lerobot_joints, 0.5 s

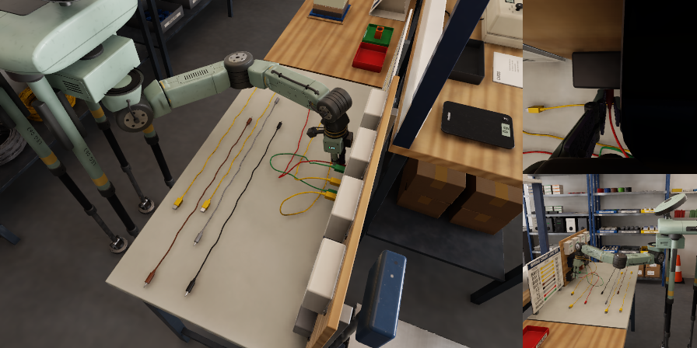R joints -51 95 81 78 -82 -93 -26, 855 155 870, 19 11 -98, 1 -99 -11, 12. Torso joints 589. Base. Camera 882 -548 1664, -23 56 -79, 92 38 0
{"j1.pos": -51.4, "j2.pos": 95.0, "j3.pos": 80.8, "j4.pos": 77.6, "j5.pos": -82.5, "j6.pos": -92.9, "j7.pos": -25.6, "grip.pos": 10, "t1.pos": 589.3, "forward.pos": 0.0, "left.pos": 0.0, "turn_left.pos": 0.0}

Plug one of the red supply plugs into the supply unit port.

{"j1.pos": -51.5, "j2.pos": 95.0, "j3.pos": 80.6, "j4.pos": 78.1, "j5.pos": -82.4, "j6.pos": -93.1, "j7.pos": -25.9, "grip.pos": 0, "t1.pos": 589.3, "forward.pos": 0.3, "left.pos": 0.0, "turn_left.pos": 0.0}
